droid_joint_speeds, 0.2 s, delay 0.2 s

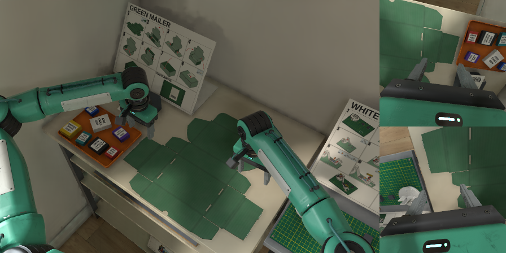R joints 102 10 -95 72 98 -97 62, 652 -3 947, 0 -13 -99, 0 99 -13, 77. L joints 116 59 -107 101 103 -94 41, 567 365 975, -1 3 -100, 0 100 3, 69. Torso joints 508. Base. Camera 81 -187 1896, 50 37 -78, 59 -81 0

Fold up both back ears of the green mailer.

[-0.16, -0.04, -0.06, -0.11, -0.12, 0.13, -0.06, 0.93, -0.38, -0.39, -0.08, -0.61, -0.23, 0.22, -0.21, 1.00, 0.002, 0.000, 0.000, 0.00]
